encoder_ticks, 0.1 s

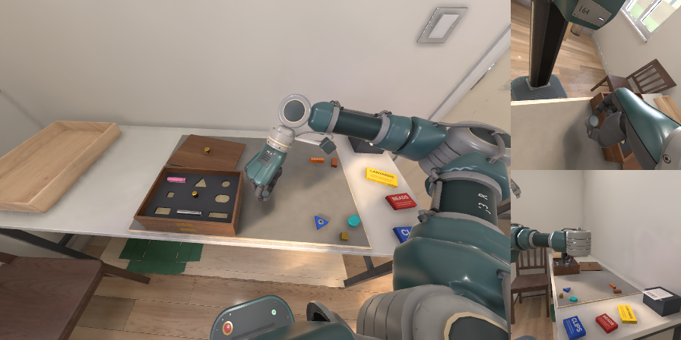R joints 90 60 -87 116 125 -78 -68, 375 -114 122, -1 0 -100, -52 85 0, 10, tips 15 30 123, 16 65 125, 6 45 62, -10 42 56, -22 42 51. Torso joints 583. Base. Head -14 49. Camera 128 -23 521, 64 -16 -76, -25 -97 0
3071,2726,1056,3371,3472,1165,1279,10,15,30,123,16,65,125,6,45,62,-10,42,56,-22,42,51,583,0,0,2048,1884,2604

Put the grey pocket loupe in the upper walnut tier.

3078,2626,1048,3283,3459,1194,1305,0,16,44,119,18,52,120,6,45,63,-11,42,57,-21,41,52,582,0,0,2048,1886,2604
